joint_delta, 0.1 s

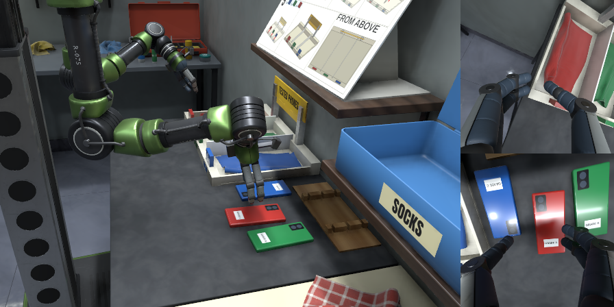R joints 27 -6 113 44 -108 81, 427 -308 76, 17 -2 -99, -14 -99 -1, 77, tips 0 -48 145, 12 47 146, -12 46 147. L joints 38 -11 119 58 -101 71, 445 330 124, 49 -5 -87, 20 -96 17, 21, tips 0 20 145, 12 -18 146, -12 -18 146. Torso joints 626. Base. Camera 72 -1087 625, 31 82 -47, 94 -34 3

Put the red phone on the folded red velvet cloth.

R525532435481483478501t500499500i500501500m500500500 L500500501500500500501t500500500i500500500m500500500 B500500500
